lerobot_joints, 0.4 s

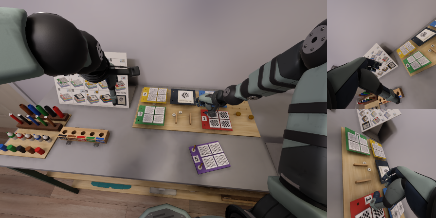R joints 140 19 -13 113 -19 4 -40, 509 -282 925, 0 0 -100, 94 34 0, 23, tips 13 15 90, 14 64 91, 6 37 62, -8 34 55. L joints 158 13 53 109 53 -19 3, 476 60 1153, 0 0 -100, -100 0 0, 81, tips 13 10 103, 18 -89 104, 3 -89 105, -11 -90 102. Torso joints 729. Base. Camera 129 -17 1457, 62 -13 -77, -21 -98 0
{"right_j1.pos": 139.6, "right_j2.pos": 19.0, "right_j3.pos": -13.3, "right_j4.pos": 112.8, "right_j5.pos": -19.4, "right_j6.pos": 4.4, "right_j7.pos": -40.1, "right_grip.pos": 28, "right_thumb_x.pos": 13.2, "right_thumb_y.pos": 14.8, "right_thumb_z.pos": 90.0, "right_index_x.pos": 13.5, "right_index_y.pos": 63.7, "right_index_z.pos": 91.3, "right_middle_x.pos": 5.6, "right_middle_y.pos": 36.5, "right_middle_z.pos": 61.8, "right_ring_x.pos": -8.3, "right_ring_y.pos": 33.6, "right_ring_z.pos": 55.2, "left_j1.pos": 157.8, "left_j2.pos": 12.8, "left_j3.pos": 53.2, "left_j4.pos": 109.5, "left_j5.pos": 53.2, "left_j6.pos": -19.1, "left_j7.pos": 3.1, "left_grip.pos": 100, "left_thumb_x.pos": 12.6, "left_thumb_y.pos": 10.3, "left_thumb_z.pos": 103.3, "left_index_x.pos": 17.8, "left_index_y.pos": -89.0, "left_index_z.pos": 104.3, "left_middle_x.pos": 3.4, "left_middle_y.pos": -89.5, "left_middle_z.pos": 105.3, "left_ring_x.pos": -10.6, "left_ring_y.pos": -90.1, "left_ring_z.pos": 102.1, "t1.pos": 729.0, "forward.pos": 0.0, "left.pos": 0.0, "turn_left.pos": 0.0}

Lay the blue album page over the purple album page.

{"right_j1.pos": 131.3, "right_j2.pos": 20.9, "right_j3.pos": -11.9, "right_j4.pos": 98.8, "right_j5.pos": -12.4, "right_j6.pos": 3.9, "right_j7.pos": -25.6, "right_grip.pos": 28, "right_thumb_x.pos": 13.1, "right_thumb_y.pos": 14.8, "right_thumb_z.pos": 90.0, "right_index_x.pos": 13.1, "right_index_y.pos": 63.7, "right_index_z.pos": 91.2, "right_middle_x.pos": 5.7, "right_middle_y.pos": 36.6, "right_middle_z.pos": 61.1, "right_ring_x.pos": -8.3, "right_ring_y.pos": 33.6, "right_ring_z.pos": 55.3, "left_j1.pos": 157.8, "left_j2.pos": 12.8, "left_j3.pos": 53.2, "left_j4.pos": 109.5, "left_j5.pos": 53.2, "left_j6.pos": -19.2, "left_j7.pos": 3.1, "left_grip.pos": 100, "left_thumb_x.pos": 12.6, "left_thumb_y.pos": 10.3, "left_thumb_z.pos": 103.3, "left_index_x.pos": 17.8, "left_index_y.pos": -89.0, "left_index_z.pos": 104.3, "left_middle_x.pos": 3.4, "left_middle_y.pos": -89.5, "left_middle_z.pos": 105.3, "left_ring_x.pos": -10.6, "left_ring_y.pos": -90.1, "left_ring_z.pos": 102.1, "t1.pos": 729.0, "forward.pos": -0.1, "left.pos": 0.2, "turn_left.pos": 0.0}
